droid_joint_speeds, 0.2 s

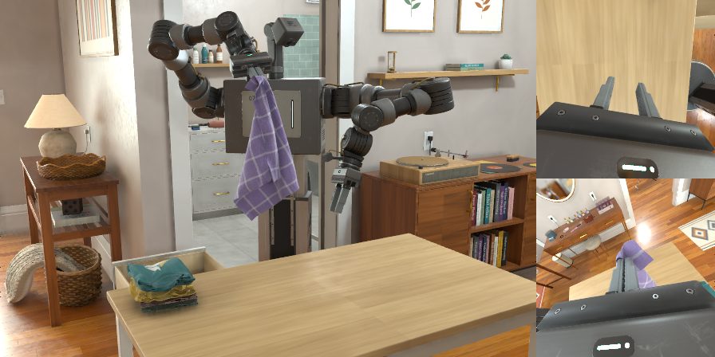R joints 125 9 -91 93 -58 -17 -25, 620 75 1388, 75 46 -47, 47 -88 -11, 2. L joints 101 54 -111 125 -55 -13 91, 488 267 1012, 31 -26 -91, -89 -43 -17, 39. Torso joints 806. Base. Camera 2108 415 1445, -96 -21 -21, -21 98 -1

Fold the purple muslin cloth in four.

[0.00, 0.02, 0.00, 0.02, 0.00, 0.00, 0.00, 1.00, 0.00, -0.02, 0.00, 0.00, -0.01, -0.01, 0.02, 0.65, 0.000, -0.090, 0.000, 0.01]
